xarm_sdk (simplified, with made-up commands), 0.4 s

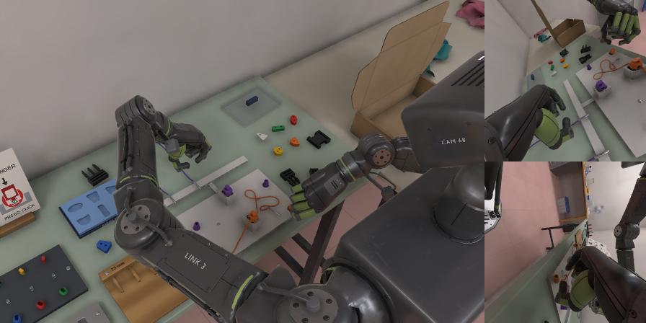R 342 -106 33, 58 25 -77, -34 94 5, 13, tips 17 27 106, 17 67 108, 6 44 74, -10 40 66, -21 40 60. L 565 30 56, -12 -3 -99, 1 100 -3, 6, tips 17 -32 107, 18 -63 108, 6 -43 74, -10 -40 66, -21 -39 59. Base. Camera -49 461 901, 48 -47 -74, -63 -77 8
right.set_servo_cartesian([341.9, -106.5, 33.3, 176.2, 39.1, -162.7])
right.set_gripper_position(113)
right.move_thumb(17.3, 27.3, 106.1)
right.move_index(17.3, 66.7, 107.9)
right.move_middle(6.5, 43.5, 74.0)
right.move_ring(-10.0, 40.3, 65.8)
right.move_little(-21.1, 39.5, 59.5)
left.set_servo_cartesian([564.9, 30.3, 55.6, -178.4, -6.7, 179.2])
left.set_gripper_position(56)
left.move_thumb(17.3, -32.0, 106.6)
left.move_index(17.9, -63.3, 108.1)
left.move_middle(6.2, -43.3, 74.0)
left.move_ring(-9.8, -40.4, 65.7)
left.move_little(-21.0, -39.0, 59.4)
base.move(0.0, 0.0, 0.0)

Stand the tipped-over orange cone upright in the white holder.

right.set_servo_cartesian([333.0, -111.7, 30.3, 177.3, 45.4, -157.7])
right.set_gripper_position(116)
right.move_thumb(17.3, 27.1, 106.1)
right.move_index(17.3, 66.7, 107.8)
right.move_middle(6.5, 43.5, 74.8)
right.move_little(-20.7, 39.5, 59.6)
left.set_servo_cartesian([565.0, 30.3, 55.6, -178.4, -6.7, 179.2])
left.set_gripper_position(58)
left.move_thumb(18.1, -31.9, 106.6)
left.move_index(17.2, -63.7, 108.1)
left.move_middle(6.2, -43.2, 74.0)
left.move_ring(-9.9, -40.3, 65.4)
left.move_little(-20.6, -39.1, 59.4)
base.move(0.0, 0.2, 0.0)
